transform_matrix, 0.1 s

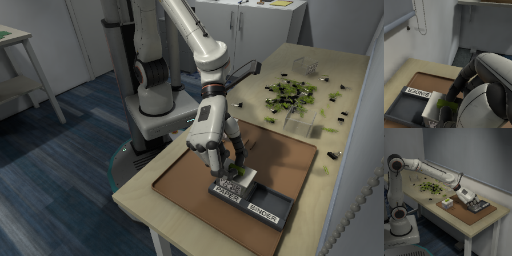R 654 -7 66, 49 24 -84, 43 -90 -2, 1, tips 26 50 154, 26 81 157, 10 64 89, -15 61 79, -31 60 72. Camera 941 -272 507, -70 36 -62, 48 88 -3
matrix: 0.762 0.428 0.486 0.654 0.351 -0.904 0.244 -0.007 0.544 -0.015 -0.839 0.066; gripper: 0.001; thumb: 0.026 0.050 0.154; index: 0.026 0.081 0.157; middle: 0.010 0.064 0.089; ring: -0.015 0.061 0.079; little: -0.031 0.060 0.072

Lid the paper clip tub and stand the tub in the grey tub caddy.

matrix: 0.762 0.429 0.485 0.654 0.352 -0.903 0.245 -0.007 0.543 -0.016 -0.839 0.067; gripper: 0.002; thumb: 0.026 0.049 0.154; index: 0.026 0.083 0.157; ring: -0.015 0.062 0.078; little: -0.031 0.060 0.073
